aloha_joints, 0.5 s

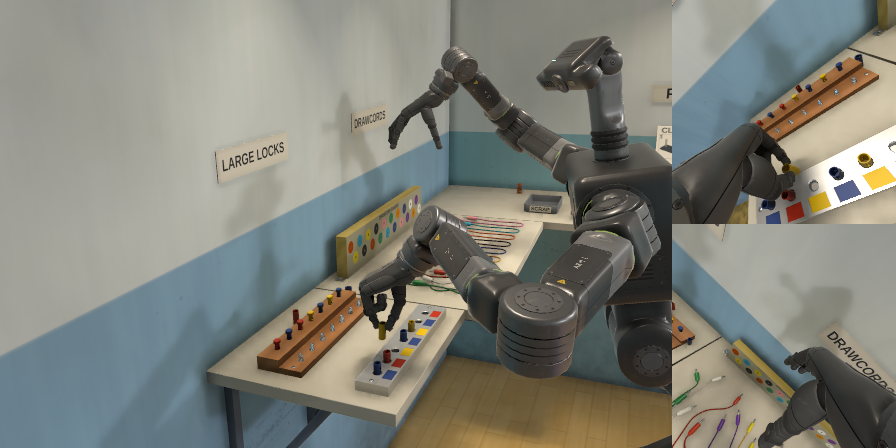R joints 118 60 -64 106 -96 102 -137, 479 -293 325, 0 0 -100, 100 0 0, 96, tips 15 -12 123, 21 106 124, 4 106 125, -13 107 122, -28 104 102. L joints 77 67 -63 132 54 -79 59, 458 240 76, 3 0 -100, -100 7 -3, 1, tips 15 -35 124, 17 -57 125, 7 -45 63, -10 -42 56, -22 -41 51. Torso joints 177. Base. Camera 224 1294 583, 28 -92 -28, -96 -28 -4
[1.340, 1.174, -1.108, 2.310, 0.942, -1.383, 1.028, 0.01, 0.015, -0.035, 0.124, 0.017, -0.057, 0.125, 0.007, -0.045, 0.063, -0.010, -0.042, 0.056, -0.022, -0.041, 0.051, 2.063, 1.042, -1.108, 1.848, -1.682, 1.783, -2.385, 1.00, 0.015, -0.012, 0.123, 0.021, 0.106, 0.124, 0.004, 0.106, 0.125, -0.013, 0.107, 0.122, -0.028, 0.104, 0.102, 0.177, 0.000, 0.000, 0.000]

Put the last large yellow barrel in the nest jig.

[1.278, 1.212, -1.128, 2.376, 0.901, -1.322, 1.026, 0.00, 0.017, -0.044, 0.120, 0.018, -0.048, 0.122, 0.007, -0.044, 0.063, -0.010, -0.043, 0.056, -0.021, -0.041, 0.052, 2.062, 1.041, -1.109, 1.847, -1.684, 1.783, -2.385, 1.00, 0.015, -0.012, 0.123, 0.021, 0.106, 0.124, 0.004, 0.106, 0.125, -0.013, 0.107, 0.122, -0.028, 0.104, 0.102, 0.177, 0.000, 0.000, 0.000]
